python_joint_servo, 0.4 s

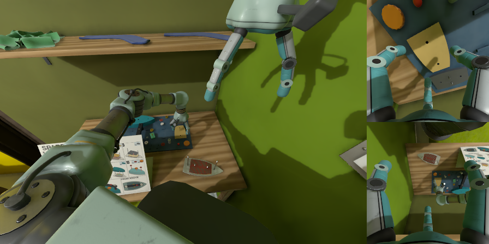R joints 162 -3 -132 83 -43 99 109, 382 22 556, 0 0 -100, 0 100 0, 142, tips 0 -82 147, 71 41 147, -71 41 147. L joints 80 31 -105 58 117 -80 -7, 621 281 62, 0 0 -100, -55 83 0, 95, tips 0 55 147, 48 -28 147, -48 -28 147. Torso joints 397. Base. Camera 114 23 678, 64 31 -70, 42 -91 -1
right.servo_j([2.819, -0.058, -2.296, 1.441, -0.749, 1.733, 1.897])
right.gripper.move(0.142)
right.move_thumb(0.000, -0.082, 0.147)
right.move_index(0.071, 0.041, 0.147)
right.move_middle(-0.071, 0.041, 0.147)
left.servo_j([1.402, 0.545, -1.826, 1.008, 2.034, -1.405, -0.114])
left.gripper.move(0.095)
left.move_thumb(0.000, 0.055, 0.147)
left.move_index(0.048, -0.028, 0.147)
left.move_middle(-0.048, -0.028, 0.147)
torso.move(0.397)
base.move(0.000, 0.000, 0.000)

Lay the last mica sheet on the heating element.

right.servo_j([2.818, -0.058, -2.297, 1.440, -0.750, 1.733, 1.896])
left.servo_j([1.383, 0.531, -1.824, 0.982, 2.027, -1.392, -0.122])
